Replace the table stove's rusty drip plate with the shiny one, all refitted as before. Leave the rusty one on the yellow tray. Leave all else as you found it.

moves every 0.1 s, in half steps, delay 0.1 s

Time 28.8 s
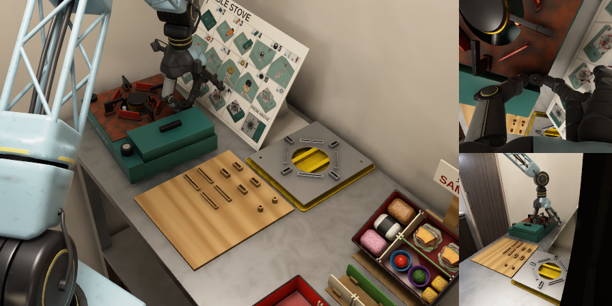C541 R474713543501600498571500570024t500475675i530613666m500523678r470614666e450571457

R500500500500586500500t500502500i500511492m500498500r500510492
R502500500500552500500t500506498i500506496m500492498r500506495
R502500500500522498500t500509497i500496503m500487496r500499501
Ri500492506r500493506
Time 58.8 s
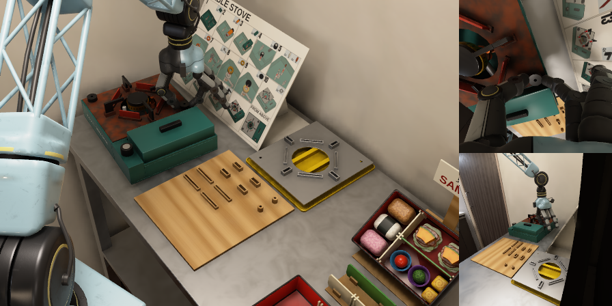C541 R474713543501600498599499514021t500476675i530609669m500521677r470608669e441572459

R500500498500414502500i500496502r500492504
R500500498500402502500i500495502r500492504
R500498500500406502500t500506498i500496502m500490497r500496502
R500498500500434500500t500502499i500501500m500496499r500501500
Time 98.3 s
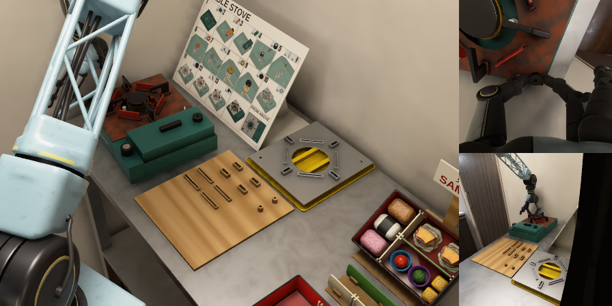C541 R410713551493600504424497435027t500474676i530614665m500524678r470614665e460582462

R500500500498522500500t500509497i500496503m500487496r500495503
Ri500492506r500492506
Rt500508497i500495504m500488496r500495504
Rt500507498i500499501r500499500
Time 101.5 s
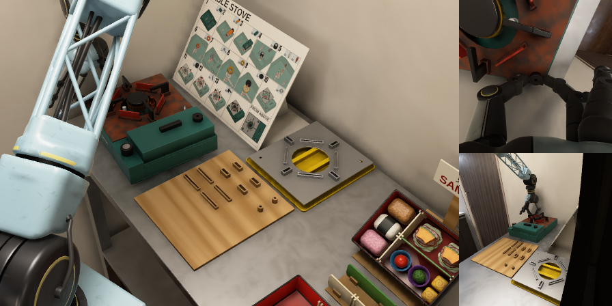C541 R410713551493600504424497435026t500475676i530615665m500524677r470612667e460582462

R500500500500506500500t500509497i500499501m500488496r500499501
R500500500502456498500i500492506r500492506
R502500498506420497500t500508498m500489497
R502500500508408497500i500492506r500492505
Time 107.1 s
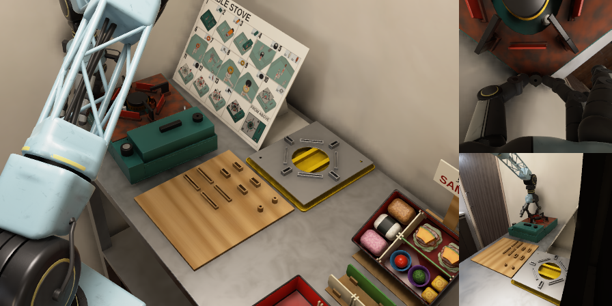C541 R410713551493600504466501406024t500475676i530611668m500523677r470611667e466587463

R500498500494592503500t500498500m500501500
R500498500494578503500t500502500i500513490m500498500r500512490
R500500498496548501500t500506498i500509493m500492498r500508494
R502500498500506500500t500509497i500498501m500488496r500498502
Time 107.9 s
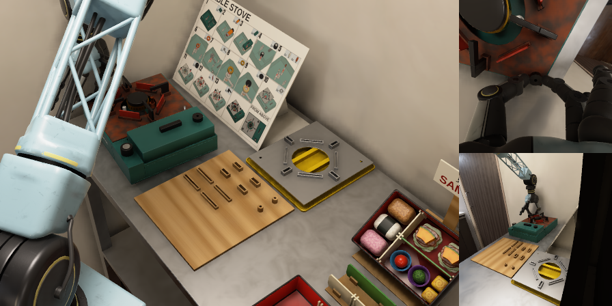C541 R410713551493600503451500413021t500477675i530610668m500521677r470611668e463585462

R500500500506428497500t500504499i500498501m500495499r500498501
R502500500504458499500t500500499i500505497m500501500r500505497
R500500500500502500500
R500500500496552501500t500499499m500501499
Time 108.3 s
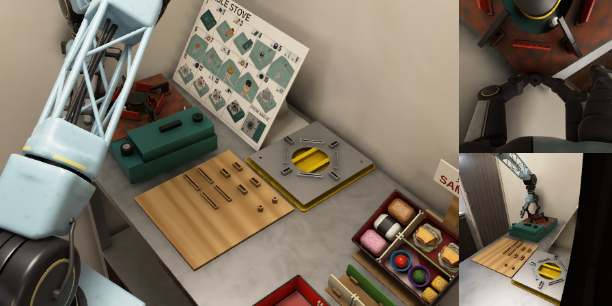C541 R410713551493600504483503401023t500476676i530610668m500522677r470610668e467587463

R500498500494582503500e474480497
R500498500494590503500t500499500m500501500
R500498500494590503500t500498501i500512490m500502501r500511491
R500500500496568501500t500502500i500511491m500496500r500510492
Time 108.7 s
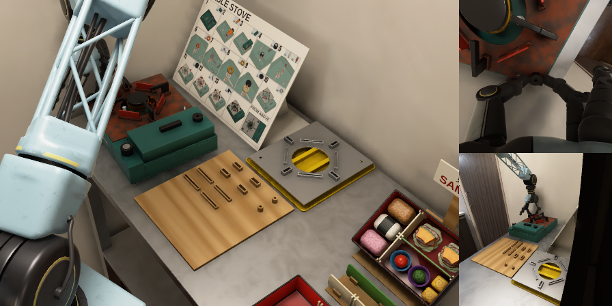C541 R410713551493600504425497434027t500474675i530614665m500525677r470615665e460582462

R500500500498534502500t500505499i500502498m500491498r500502498
R502498498500486500500t500508497i500493506m500488496r500492506
R502500498505440497500t500508498i500492506m500489497r500492506
R500500500506414497500i500492506r500492506
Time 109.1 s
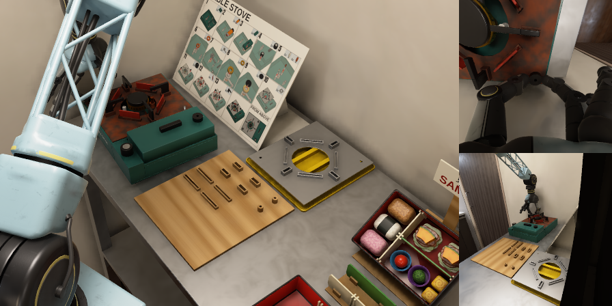C541 R410713551493600504424497436022t500476675i530616664m500521677r470616664e459582462

R502498498506408497500i500492505m500489497r500492505
R502500498506414497500t500506498m500491497r500494504
R500498500506440499500t500502499i500501500m500497499r500501499
R500500500502474500500t500500499i500505497m500501500r500505497
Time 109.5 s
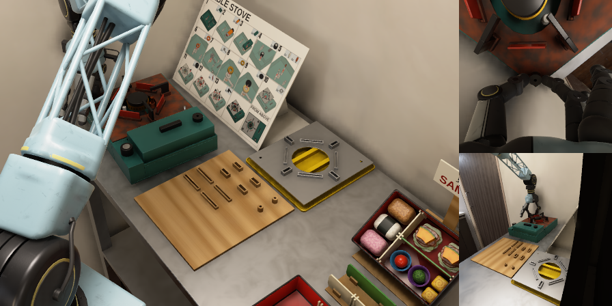C541 R410713551493600504478502403021t500476675i530608669m500521677r470608670e466586463

R500500500498524500500t500499500
R500500500496566501500m500501500r500503498
R500498500495586503500t500499500m500501500
R502498500494592503500t500499500e472480496
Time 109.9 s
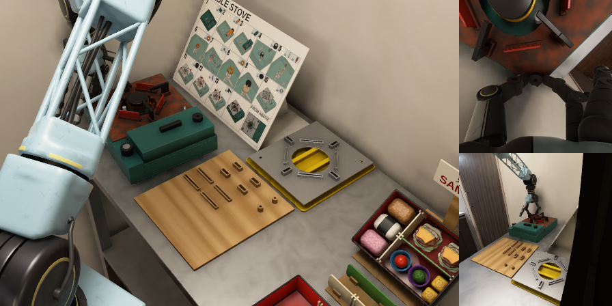C541 R410713551493600504453500412025t500475675i530613666m500523677r470613666e464585462

R500498500494584503500t500501500i500511491m500498500r500512491
R500500500496554501500t500504499i500508494m500493498r500508494
R500498498498526502500t500507498i500498501m500488497r500498501
Rt500507498i500492506m500488496
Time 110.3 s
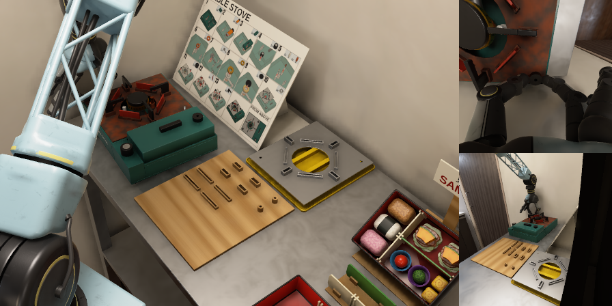C541 R410713551493600504416497446023t500476675i530621660m500522677r470621661e459582462

R502500500t500508498r500494505
Ri500492505m500489496r500498501
Ri500492505r500499500
R500498500500492500500i500492505m500488496r500498501
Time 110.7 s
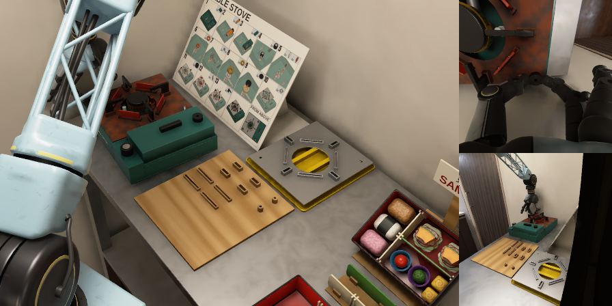C541 R410713551493600504415496448021t500477675i530610668m500521677r470610669e459582462

R500498500504458499500i500492505r500494504
R500500498506426497500i500492505r500492504
R500500498506412497500i500492504r500494503
R500500500506408497500
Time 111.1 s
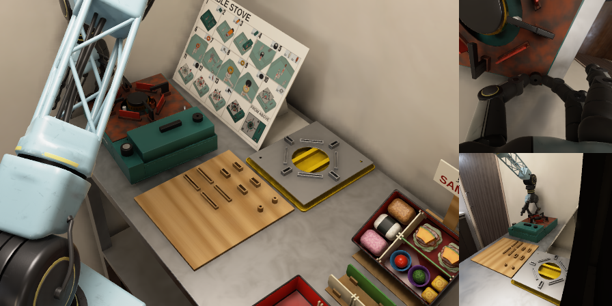C541 R410713551493600504441499420021t500477675i530601674m500521677r470602673e462583462

R500500500506420497500t500504499i500499500m500493498
R502500500504452499500t500501500i500503499m500499500r500501500
R500500500502494500500t500499500i500504498m500501500r500502500
R500500500498544502500
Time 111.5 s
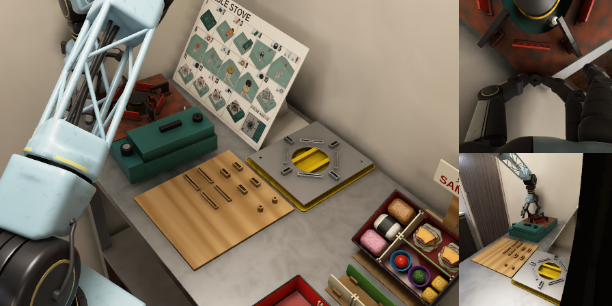C541 R410713551493600504481503402023t500476676i530600674m500522677r470603673e468588463

R500500500494578503500t500499500m500501500
R500500500492590503500t500499500
R502500500494590503500t500498500m500501500r500499500
R500498498496572501500t500503499i500523484m500496499r500520484
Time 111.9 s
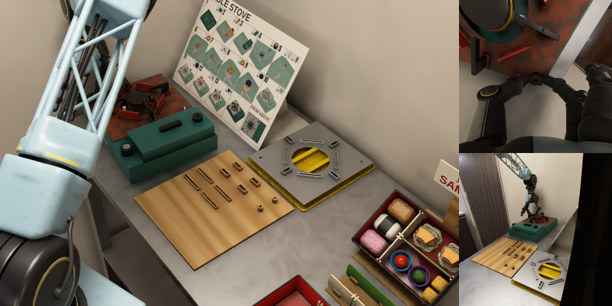C541 R410713552493600504433498426026t500475676i530601673m500524678r470604673e462584462

R500498498496542501500t500507498i500517489m500491497r500518487
R500500500500498500500t500509497i500505497m500487496r500505496
R502500500504448499500i500492505r500492506
R500500500506418497500t500507498r500492506
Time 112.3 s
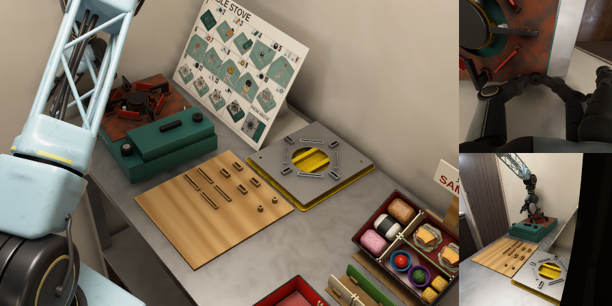C541 R410713551493600504422497438021t500477675i530614665m500521677r470616664e459582462

R500500500506410497500i500492505r500492505
R500500498506410497500i500493504m500490497r500493504
R500500500506432497500t500503499i500498501m500496499r500499501
R502500500504464499500t500500499i500504497m500501500r500505497
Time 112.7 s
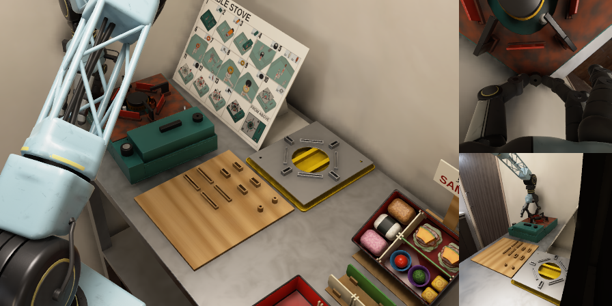C541 R410713551493600504476502403021t500476675i530604671m500521677r470606671e466586463

R500500500500514500500r500505497
R500500500495560503500t500499500i500504498m500501500
R498498500494584503500t500499500e472480498
R500498500494592503500t500499500m500501500
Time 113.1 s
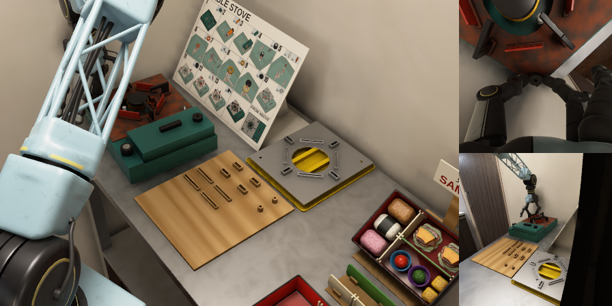C541 R410713551493600504457501410025t500475675i530610668m500523677r470611668e465586462

R502500500494588503500t500499500i500515489r500514489
R500500498494562503500t500503499i500512491m500495499r500511491
R500498500498526502500t500506498i500502499m500490497r500502498
R502498500502476498500t500508498i500492506m500488497r500494505
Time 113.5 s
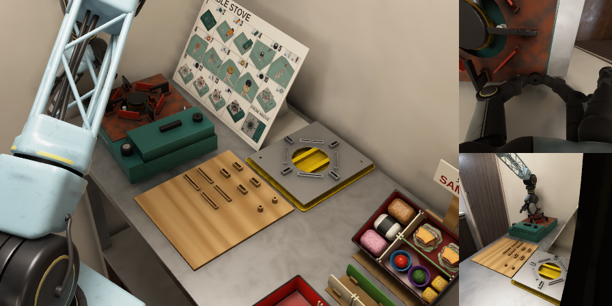C541 R410713551493600504416496445024t500475675i530621660m500522677r470621661e459582462

R500498498506432497500m500490497r500492506
R502500500506412497500i500492506m500490497r500492506
R502500500506408497500t500507498i500492505r500492505
R502500500506418497500t500505499i500495503m500493498r500496503
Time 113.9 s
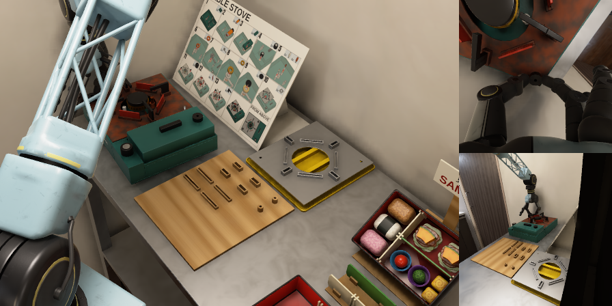C541 R410713551493600504453500412021t500477675i530611668m500521677r470612668e463584462

R502498498504446499500t500501500i500502499m500498500r500502499
R500500500502482500500t500499500i500506496m500501500r500505497
R500500500498534502500
R500500500496574501500t500499500m500501500
